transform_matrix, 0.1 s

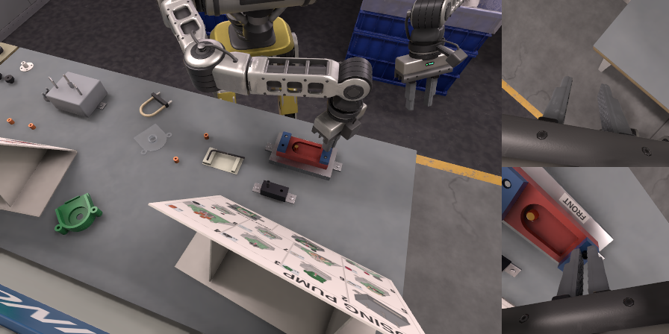R 458 104 67, 0 -1 -100, -49 87 -1, 8. L 395 345 101, 40 14 -90, 0 -99 -16, 34. Base. Camera 838 -137 673, -50 6 -86, 16 99 -2
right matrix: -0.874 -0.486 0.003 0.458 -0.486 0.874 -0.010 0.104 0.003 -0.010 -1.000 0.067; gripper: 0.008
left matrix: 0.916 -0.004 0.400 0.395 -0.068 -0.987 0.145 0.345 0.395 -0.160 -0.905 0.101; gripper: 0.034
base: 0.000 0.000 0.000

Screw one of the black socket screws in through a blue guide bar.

right matrix: -1.000 0.014 -0.003 0.458 0.015 1.000 -0.010 0.104 0.003 -0.010 -1.000 0.067; gripper: 0.000
